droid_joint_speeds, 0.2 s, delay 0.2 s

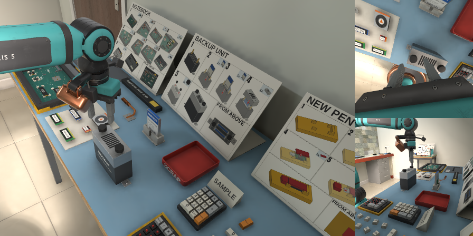R joints 12 -5 103 0 81 156, 599 -109 172, 0 0 -100, 22 -97 0, 50. Camera 186 -557 651, 70 35 -63, 50 -86 8

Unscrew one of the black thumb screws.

[0.00, 0.01, 0.09, 0.00, -0.10, 0.00, 0.57]
